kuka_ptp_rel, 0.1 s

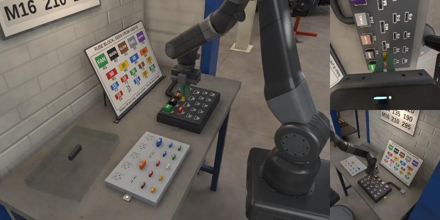R joints 27 35 91 1 54 -106, 451 -267 84, 0 1 -100, -98 18 0, 8. Torso joints 500. Base. Camera 279 631 653, 23 -79 -58, -96 -27 -1

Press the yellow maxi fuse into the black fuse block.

PTP_REL {A1 0.63, A2 0.81, A3 -0.05, A4 0.00, A5 -0.76, A6 -0.64}
GRIP(0.0)
